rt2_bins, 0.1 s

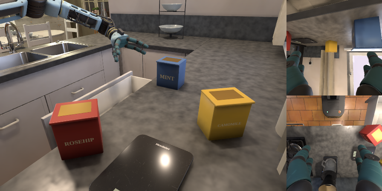R 475 14 1247, 0 0 -100, 0 100 0, 112, tips 19 -66 131, 19 66 131, -19 66 131, -19 -66 131. L 371 710 1072, 86 -22 -46, 24 97 -1, 112, tips 19 82 121, 19 -83 120, -19 -83 120, -19 82 121. Camera 834 44 1283, -47 75 -46, 85 52 -2

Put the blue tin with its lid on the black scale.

0 128 128 128 128 128 128 0 128 128 128 128 128 128 128 128 128 128 128 128 133 140 123 129 121 146 0 128 128 128 128 128 128 128 128 128 128 128 128
